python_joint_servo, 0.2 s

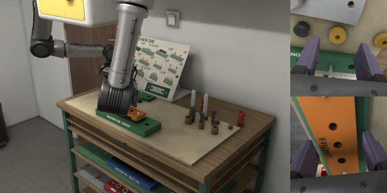R joints -20 1 -43 110 -13 -93 131, 175 -3 85, 0 0 -100, 100 -1 0, 70. L joints -2 35 -29 102 29 -83 30, 341 286 69, 0 0 -100, 0 100 0, 56. Torso joints 590. Base. Camera -620 -875 635, 66 64 -39, 69 -73 -1
right.servo_j([-0.354, 0.026, -0.753, 1.915, -0.223, -1.631, 2.289])
right.gripper.move(0.070)
left.servo_j([-0.029, 0.604, -0.505, 1.772, 0.506, -1.442, 0.531])
left.gripper.move(0.056)
torso.move(0.590)
base.move(0.000, 0.000, 0.000)

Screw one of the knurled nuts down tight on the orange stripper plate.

right.servo_j([-0.289, 0.075, -0.788, 2.001, -0.157, -1.738, 2.164])
right.gripper.move(0.044)
left.servo_j([-0.022, 0.576, -0.522, 1.699, 0.487, -1.388, 0.513])
